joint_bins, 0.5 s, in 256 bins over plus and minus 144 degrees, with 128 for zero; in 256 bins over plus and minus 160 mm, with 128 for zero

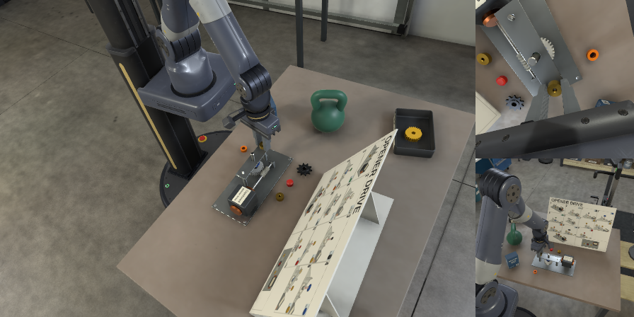R joints 24 36 105 0 39 -95, 405 -153 815, 0 0 -100, -95 31 0, 22. Torso joints 451. Base. Camera 754 -677 1541, -42 48 -77, 86 48 -17

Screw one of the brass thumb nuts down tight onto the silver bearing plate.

128 128 128 128 128 181 0 128 128 128 128
